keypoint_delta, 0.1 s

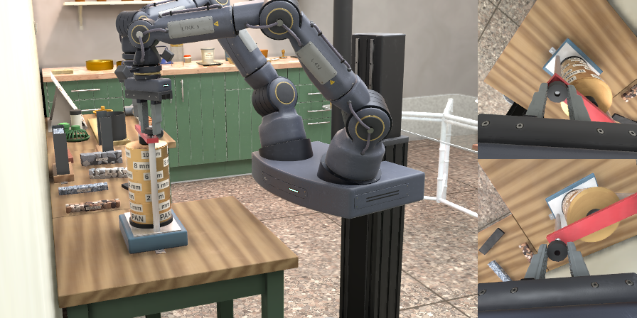R -269 260 1515, 1 100 0, -5 0 -100, 29. L -218 279 1365, 0 100 0, -82 1 58, 28. Base. Camera 589, -1 25 97, 100 2 0

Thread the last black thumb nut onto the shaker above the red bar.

R501507500492499489504499508 L500502499508501496493501506 B500500500
